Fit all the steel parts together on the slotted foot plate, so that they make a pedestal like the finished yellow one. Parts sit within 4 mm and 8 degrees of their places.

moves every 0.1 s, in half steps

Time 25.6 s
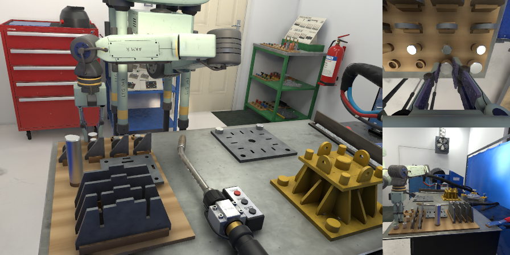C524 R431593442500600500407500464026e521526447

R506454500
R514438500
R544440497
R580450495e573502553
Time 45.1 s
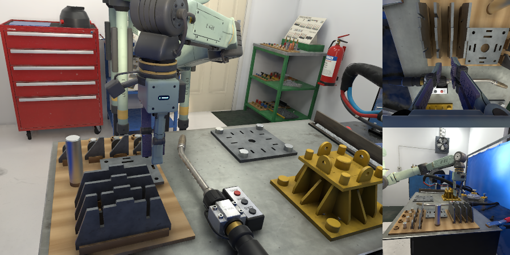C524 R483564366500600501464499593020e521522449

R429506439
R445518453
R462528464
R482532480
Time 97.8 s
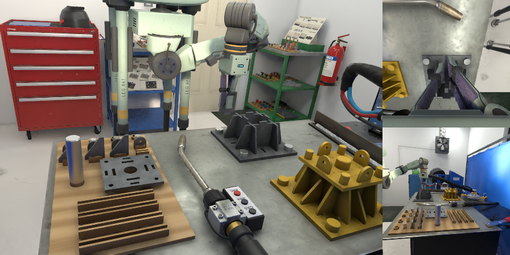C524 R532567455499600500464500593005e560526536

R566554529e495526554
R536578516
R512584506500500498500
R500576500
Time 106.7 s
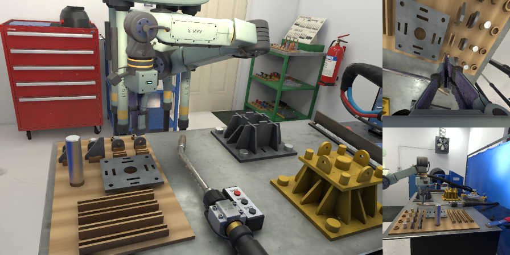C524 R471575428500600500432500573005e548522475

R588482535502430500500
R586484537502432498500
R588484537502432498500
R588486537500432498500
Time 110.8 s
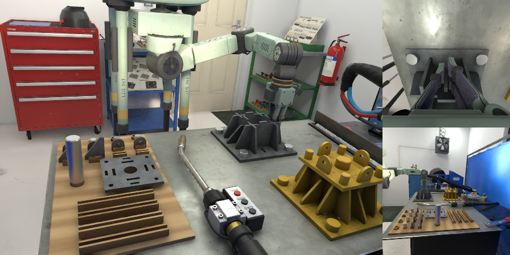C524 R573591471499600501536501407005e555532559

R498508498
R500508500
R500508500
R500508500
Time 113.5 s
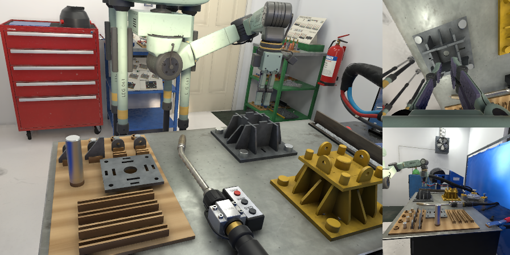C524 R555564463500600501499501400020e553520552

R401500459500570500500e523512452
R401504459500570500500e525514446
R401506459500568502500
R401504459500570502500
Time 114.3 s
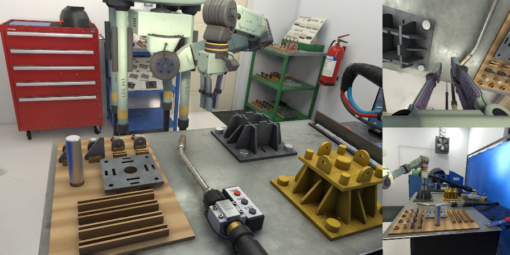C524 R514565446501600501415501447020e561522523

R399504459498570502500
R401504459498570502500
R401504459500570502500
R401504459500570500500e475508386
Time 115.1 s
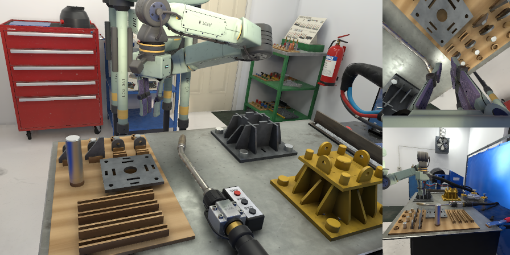C524 R473567429501600501410500545020e550524477

R399506459498570502500
R401506459498570502500
R403508459498568500500
R409516461500562500500
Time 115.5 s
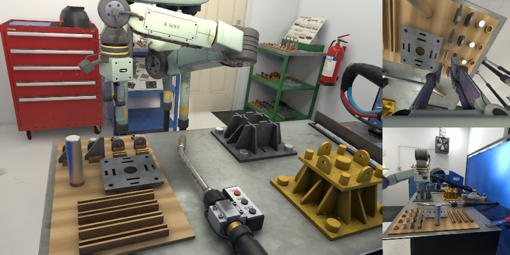C524 R452569421501600500443500582020e535526457

R420522465500556502500
R438530475498538502500
R460534483498520502500
R480532490
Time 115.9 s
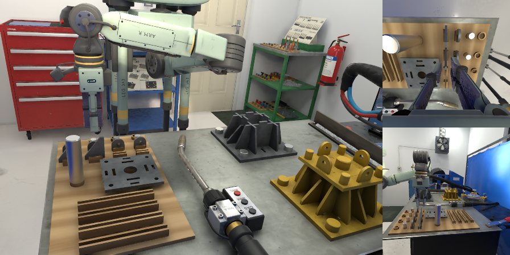C524 R440575416500600501464499593020e524530447

R494526496
R500512500
R500504500
hold
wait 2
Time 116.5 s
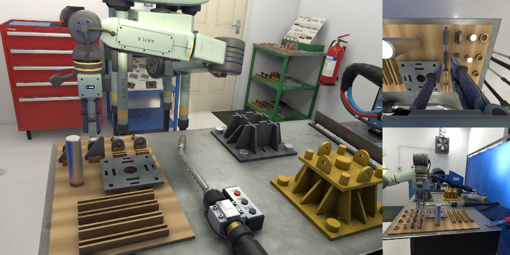C524 R440577416500600500464500593020e524531446

R500508500
R500518500
R500536500
R500550500e502530494
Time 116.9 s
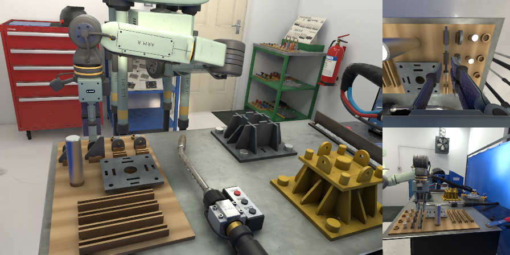C524 R440581416500600500464500593020e524533446

R500552500
R500546500
R500534500
R500522500500500500480
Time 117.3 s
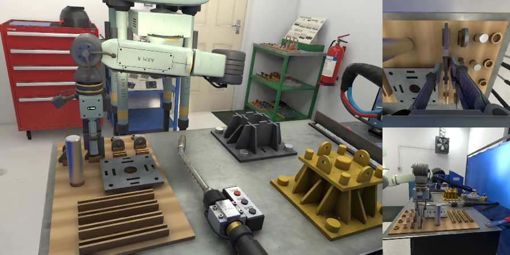C524 R440590416500600501464499593020e525538445

R500512500
R500506500
hold
R500502500
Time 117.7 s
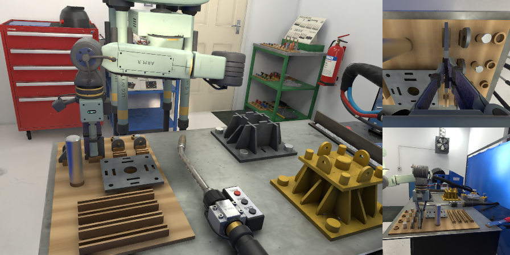C524 R440592416500600500464499593006e525539445

hold
hold
R500490500
R500476500
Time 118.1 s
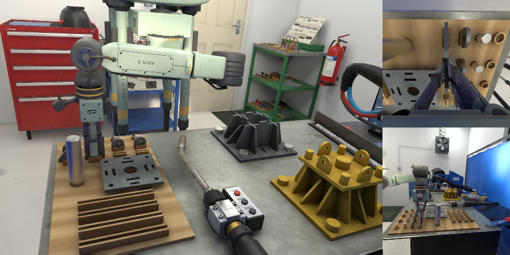C524 R440592416500600501464499593005e525539445

R502452500
R512434502498498500500
R542432509500486498500
R574442519500474498500
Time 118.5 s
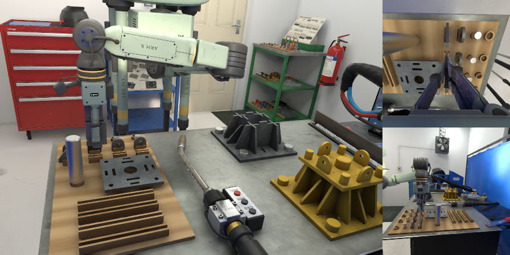C524 R443580416500600500461500592005e527533448

R596456525500466500500
R604466527500462500500
R606476527502460500500e573498577
R608480527502458498500e569480591
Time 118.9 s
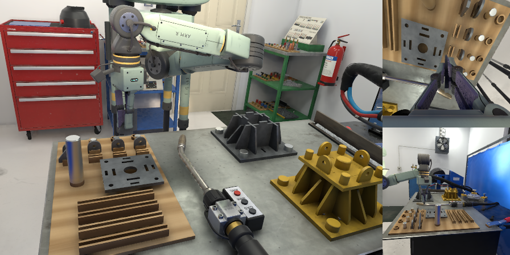C524 R464573422500600499438500579005e542530463

R608484527502458500500e561466603
R608482527502460500500
R608482527500460500500
R608482527500460498500
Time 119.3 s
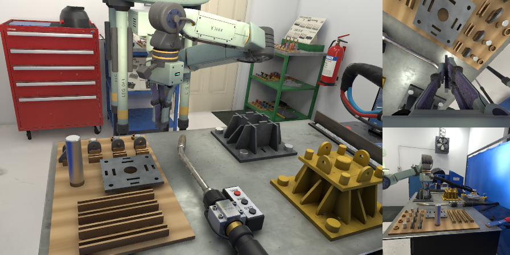C524 R486569427499600500418500558005e554526485

R606482527502460498500
R606482527502460498500
R606484525502460500500
R608482527500458500500
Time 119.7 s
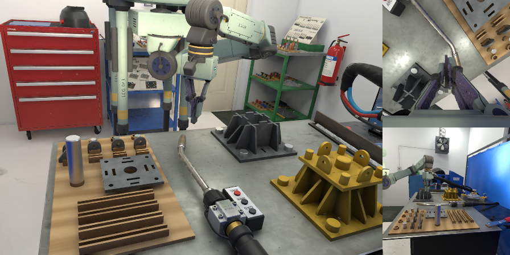C524 R505566432500600500407500535005e560526503

R608482527500458500500
R606482527500460498500e497470584
R608482527502460498500e491464580
R608482527500460498500e491476568
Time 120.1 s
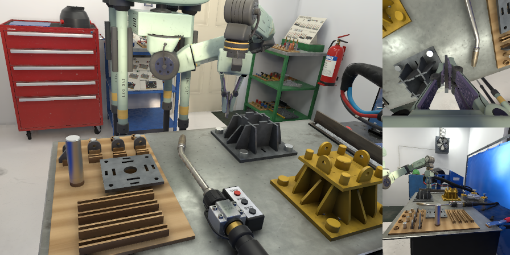C524 R531562439499600500400499503005e561523521

R604486527500460498500
R606490527500460498500
R604498527500462498500
R604512525500464500500
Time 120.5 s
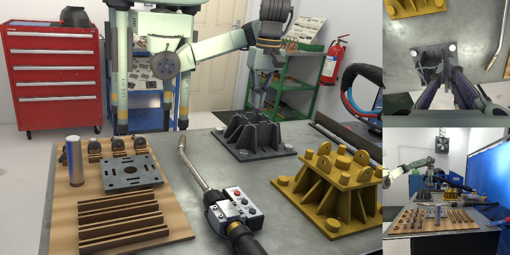C524 R553560444500600500403500474005e560523531

R572550517500478500500
R540584509500490498500
R514602504
R502596500
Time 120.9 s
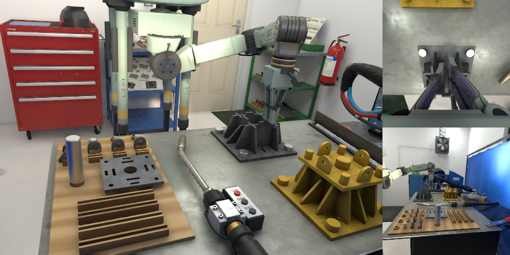C524 R563575447500600500407500464005e562530536

R498580498
R498564498
R500544500
R498528500
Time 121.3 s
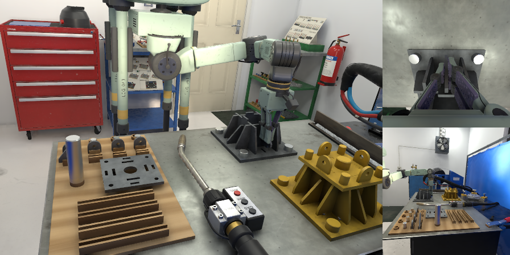C524 R563589447500600500407500464005e563536537

R500512500
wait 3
R500500500
hold
hold
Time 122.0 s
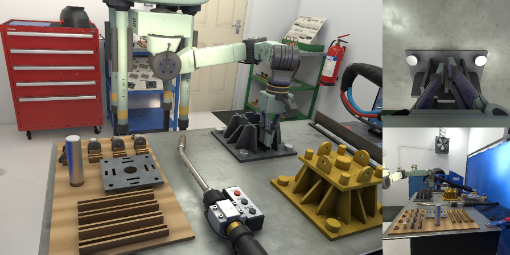C524 R563591447500600500407500464005e563537537

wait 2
R498502504500500502500
R496506506500502502500
R498508506
R500508502
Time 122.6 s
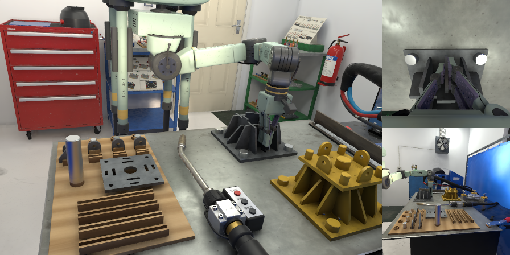C524 R563592448499600500406499465005e563538538

R500508500
R500508500
R500508500
R500510500
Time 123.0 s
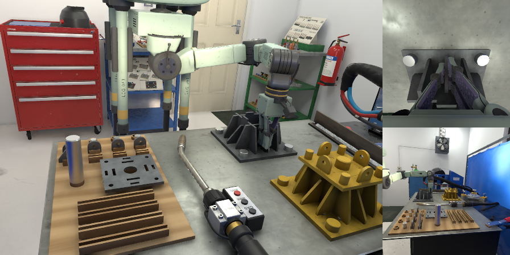C524 R563593448499600500406499465005e563539538

R500508500
R500506500
hold
hold
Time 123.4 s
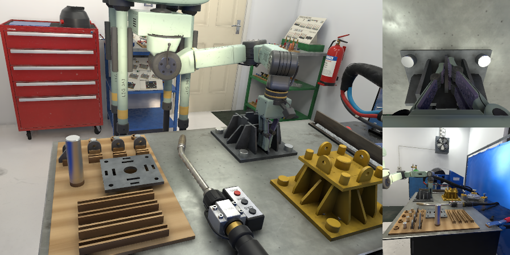C524 R563595448499600500406499465005e563540538

R500504500500500500511
hold
hold
hold
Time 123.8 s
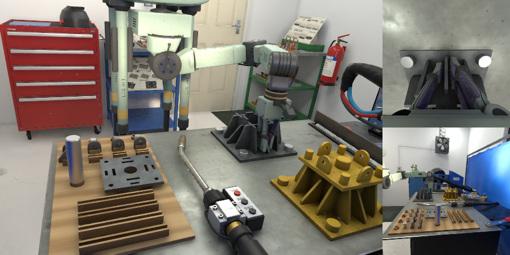C524 R563595448499600500406499465017e563540538

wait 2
R500486500
R500472500
R500448500
R500430500
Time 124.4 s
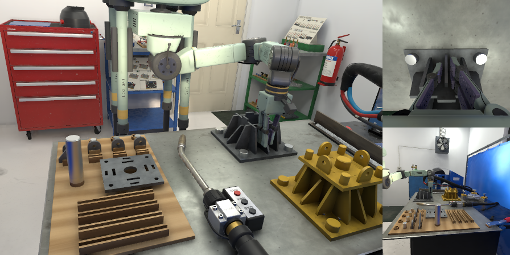C524 R563590448499600500406499465017e563537538

R500406500
R494398500500502500503
R464412490500508500500
R430434481500518500500
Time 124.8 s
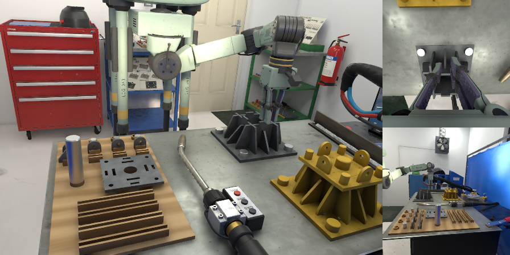C524 R560570447500600499406499467020e561527536

R402464473502528500500e501484458
R394484471502534500500e503492450
R388496469502538502500
R388500467500538502500
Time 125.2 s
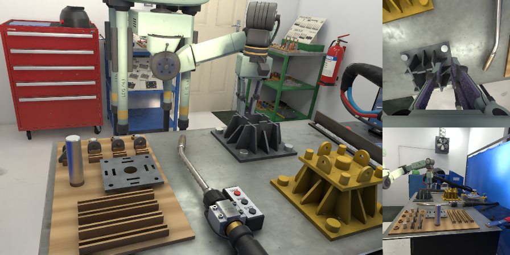C524 R539565441500600500401500489020e561524526

R388504469500538502500
R388504469500538500500
R388504469500538500500
R390504469500538502500
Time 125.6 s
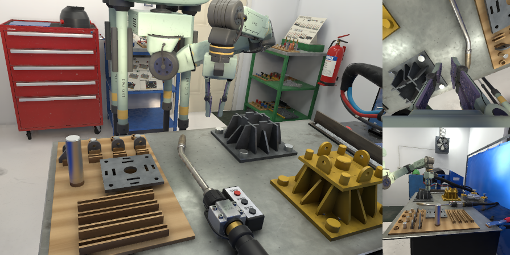C524 R519566436500600500401500513020e560522511

R388504469500538502500
R390504471500536502500
R390504471498536502500
R390504469498538502500
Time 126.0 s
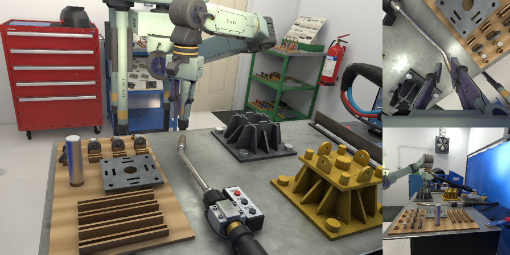C524 R493566429500600501409500542020e555519493

R388502467500538500500
R388502469500538500500
R388502469500538500500
R390504469498538502500
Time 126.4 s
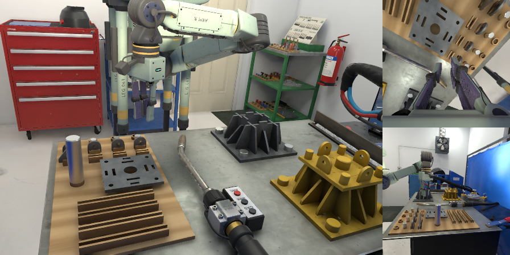C524 R473567423500600501422500562020e543517472

R388504469498538502500
R390504471498538502500
R388504469500538500500
R390508469500536500500
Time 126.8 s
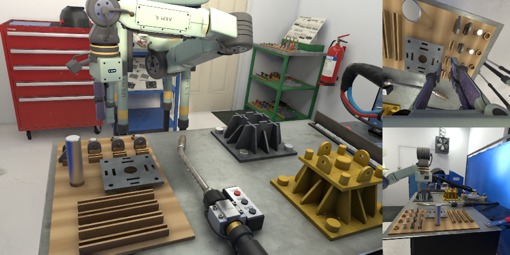C524 R447568416501600501444500583020e527517455

R398516471498534502500
R410522475498530502500
R434530481498520502500
R454534487498510502500
